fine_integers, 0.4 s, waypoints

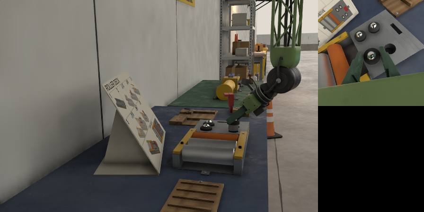R 772 18 83, 71 21 -67, 28 -96 0, 44. Base. Camera 4 896 384, 79 -57 -21, -59 -81 -3
77225,1822,8316,-27436,-3869,-12157,4378,0,0,0

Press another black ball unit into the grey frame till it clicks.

77260,1742,6570,-27504,-3852,-12214,3487,-10,4,-2
